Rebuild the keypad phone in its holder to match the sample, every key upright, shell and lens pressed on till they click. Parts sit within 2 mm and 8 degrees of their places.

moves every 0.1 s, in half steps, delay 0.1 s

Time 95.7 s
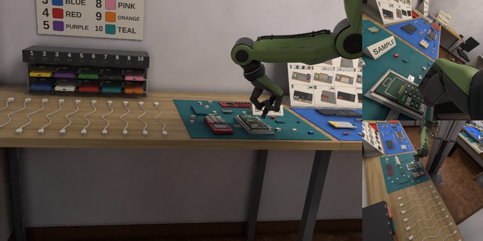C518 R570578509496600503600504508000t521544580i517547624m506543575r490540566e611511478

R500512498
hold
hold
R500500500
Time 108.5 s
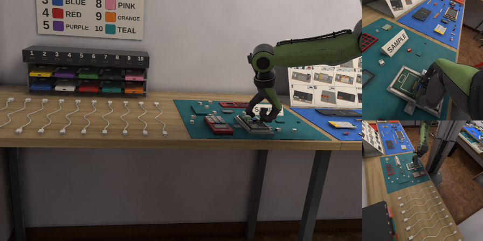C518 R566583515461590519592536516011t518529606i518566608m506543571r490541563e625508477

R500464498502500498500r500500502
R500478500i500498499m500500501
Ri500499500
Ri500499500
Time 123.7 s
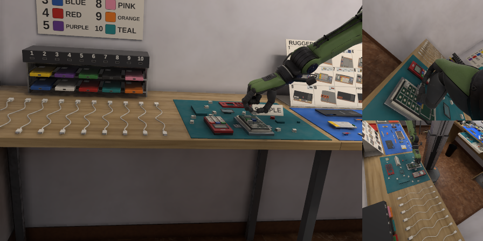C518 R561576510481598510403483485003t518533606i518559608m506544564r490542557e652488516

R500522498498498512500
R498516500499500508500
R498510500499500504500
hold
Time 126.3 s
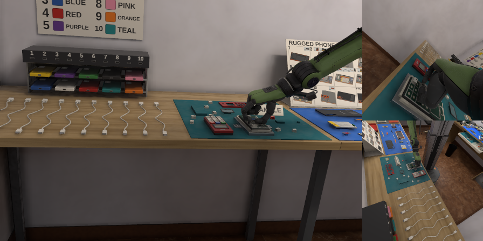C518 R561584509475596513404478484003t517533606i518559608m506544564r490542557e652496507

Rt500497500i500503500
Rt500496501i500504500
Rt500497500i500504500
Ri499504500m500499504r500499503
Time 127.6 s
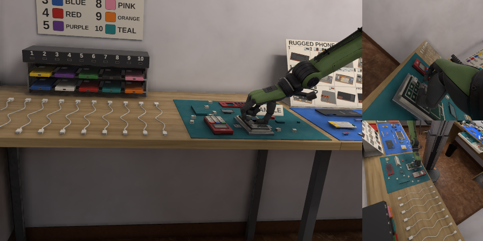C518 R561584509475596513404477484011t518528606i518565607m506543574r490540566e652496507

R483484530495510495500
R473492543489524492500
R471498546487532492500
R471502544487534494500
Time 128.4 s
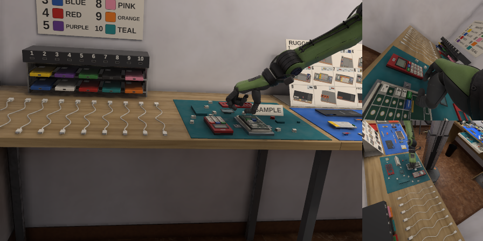C518 R553580524485599506403484518012t518527606i518566607m506543574r490540566e644494516

R474502541492536499500
R476502537492538499500
R477500535492538499500
R477498533492536499500
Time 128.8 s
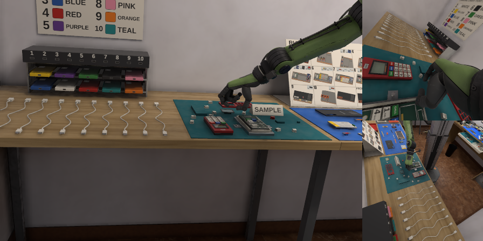C518 R548581532488599502411488545012t518527606i518566607m506543574r490540566e638496516

R479498533492536501500
R481500534492538501500
R483500532494538501500
R481498532494536501500
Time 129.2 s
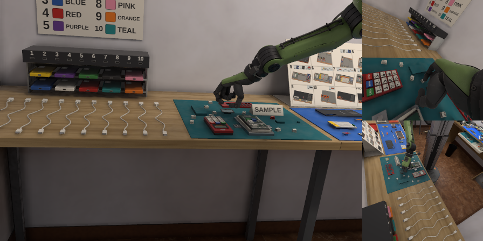C518 R544581539488599499427491568012t518527606i518566607m506543574r490540566e633499516

R481498534494536501500
R481502532494538501500
R483506530494538501500
R486514524494534501500
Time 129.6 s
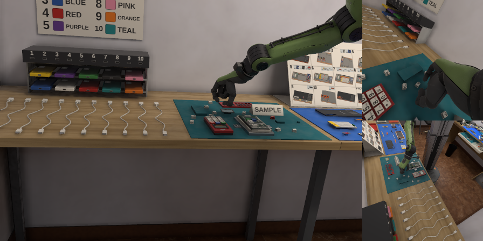C518 R541581545486599498449495586012t518527606i518566607m506543574r490540566e626503514

R491524517492528501500
R496522512494520499500
R499510506
hold
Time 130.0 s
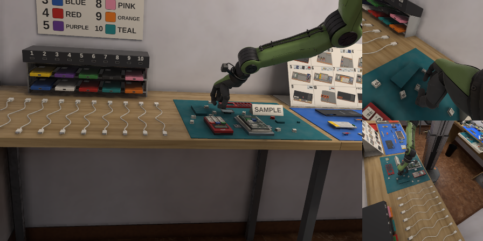C518 R539585549485599496468500595012t518527606i518566607m506543574r490540566e619507511

R500498500
hold
hold
hold
hold
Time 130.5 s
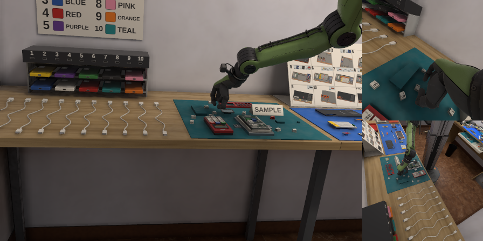C518 R538586549486599496469500595012t518527606i518566607m506543574r490540566e618507511

hold
R494514499498500500500
R490528499496500499500
R492526497
R496516499
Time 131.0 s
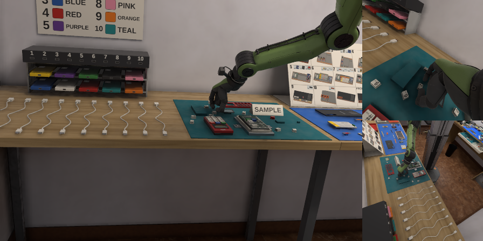C518 R537589549486599494469501595012t518527606i518566607m506543574r490540566e616508509

hold
hold
R500500500500500500500
R500500500
hold
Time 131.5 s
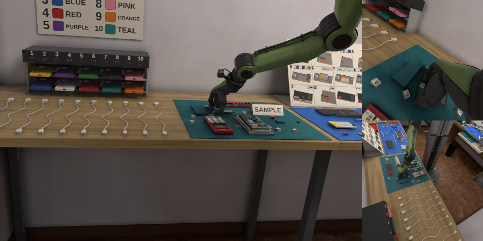C518 R537591549486599494469502595012t518527606i518566607m506543574r490540566e614509508

hold
Rt500505500i500495500
hold
hold
Rt500502500i500495500
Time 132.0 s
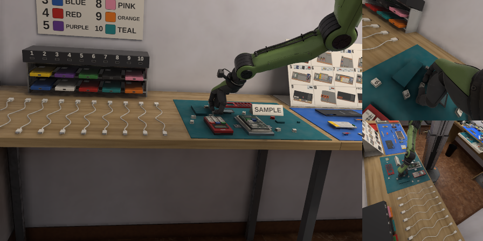C518 R537591549486599494469502595006t518531606i518562608m507543574r490540566e614509508

hold
Rt500502500i501495500
Rt500498500i500499500
Rt500501499i500498499m500500499r500500499
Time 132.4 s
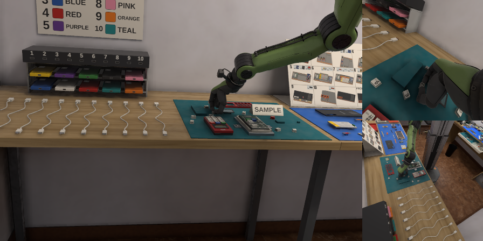C518 R537591549486599494469502595003t518533607i518559608m507543574r490540566e614509508

Rt500503498i500497498m500500497r500500497
Ri501496498
Rt500504499m500500497r500500497
Ri501495498m500500497r500500497
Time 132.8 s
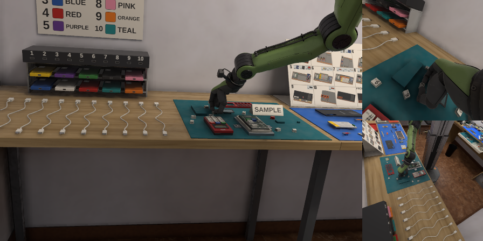C518 R537591549486599494469502595003t518533606i518559608m507543571r490540563e614509508

Rm500500497
Rm500500497r500500497
hold
R500494500502498500500m500500497r500501498
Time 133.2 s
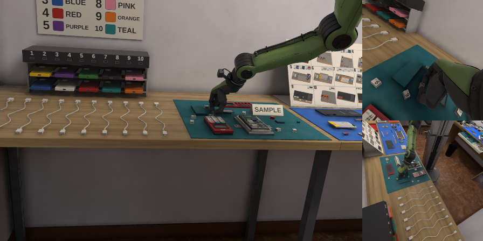C518 R537591549486599494469502595003t517533607i518559608m507544567r490540560e614509508

R500480500504494503500
R501464496506486503500
R506454489510476503500m500501499r500501499
R511456479510468501500
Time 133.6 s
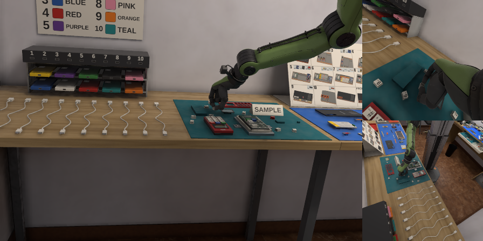C518 R537585548485599496462498592003t517533607i518558608m507544565r490541559e618507510

R518470472510464500500
R525486469508462499500
R527494470506462499500
R527498470506462499500
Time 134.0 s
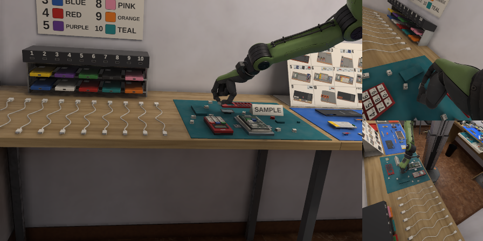C518 R541579543486599499439492578003t517533607i518558608m507544564r490542558e628501515

R525502465506462499500
R525502465506462499500
R525502465506462499500
R528502464508462499500
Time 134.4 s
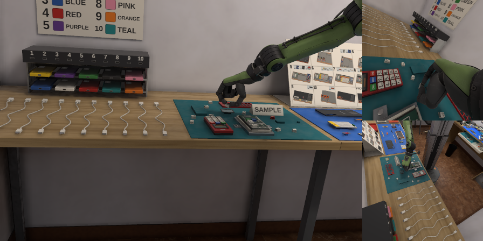C518 R547579537487599500419489558003t517533607i518558608m507544564r490542558e635497517

R530502462508462499500
R532502462508464499500
R532500460508464501500
R532500460508462501500
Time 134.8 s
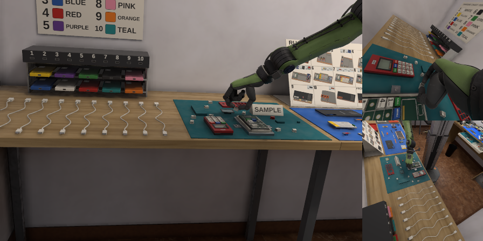C518 R552580529487599503406487532003t517533607i518558608m507544564r490542558e641494518

R533502458510462501500
R535502457510464503500
R539500457510464503500
R538500459510466503500
